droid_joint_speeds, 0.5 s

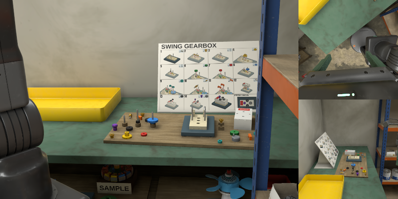R joints -81 2 93 0 85 81, 174 308 327, 0 0 -100, 0 -100 0, 110. Torso joints 440. Base. Camera -274 -688 467, 73 61 -30, 63 -77 -4

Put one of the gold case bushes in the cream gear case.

[0.00, 0.01, 0.00, 0.00, 0.00, 0.00, 0.00, 0.000, 0.089, -0.198, 0.003]
